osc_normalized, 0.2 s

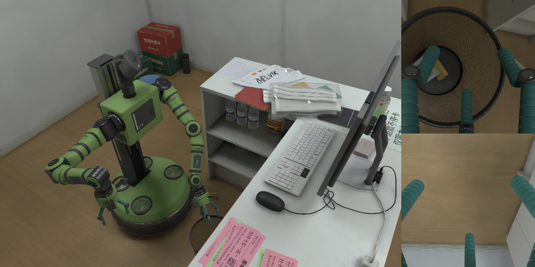R 391 -484 781, 0 0 -100, 82 57 0, 102. L 590 -90 395, 66 -30 -69, 35 -69 63, 75. Camera 1183 -849 1858, -47 58 -66, 81 58 -7

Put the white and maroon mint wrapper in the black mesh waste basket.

[0.000, 0.000, 0.000, 0.000, 0.000, 0.000, -1.00, -0.002, -0.003, 0.201, 0.000, 0.000, 0.000, -0.47]
